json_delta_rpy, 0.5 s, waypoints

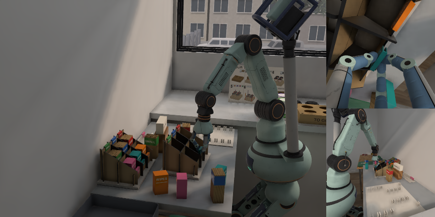R 332 208 94, 3 0 -100, -97 26 -3, 3, tips 0 -14 146, 4 5 144, -6 5 144. Base. Camera 451 1712 750, 4 -96 -29, -100 -5 1

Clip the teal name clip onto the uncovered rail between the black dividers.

{"arm": {"position": {"x": -0.5, "y": -0.8, "z": -32.4}, "rotation": {"roll": -0.8, "pitch": -0.9, "yaw": 0.3}, "grip": 0.11, "thumb": {"thumb_x": 0.0, "thumb_y": 22.6, "thumb_z": -13.4}, "index": {"index_x": -22.1, "index_y": -16.3, "index_z": -19.5}, "middle": {"middle_x": 21.0, "middle_y": -14.7, "middle_z": -17.5}}}
